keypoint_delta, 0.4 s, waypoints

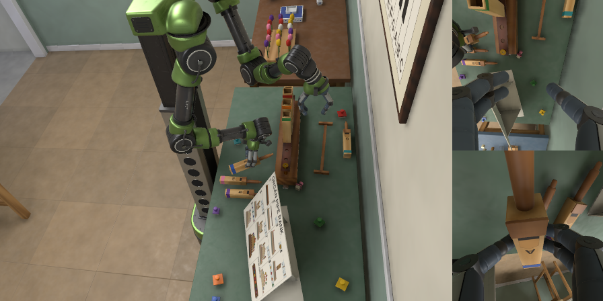R -99 1391 1102, -29 91 -30, 20 -25 -95, 25, tips 0 -20 143, 12 22 146, -12 22 146. L 185 1053 1055, -4 100 -7, 98 2 -21, 49, tips 0 34 146, 12 -32 146, -12 -33 146. Base. Camera 1481, -11 76 64, 99 14 0

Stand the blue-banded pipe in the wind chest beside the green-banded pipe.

R518476498569473396581460441t500527487i500475490m500476491 L504490457510499498501502502t500500499i500500500m500500500 B500500500
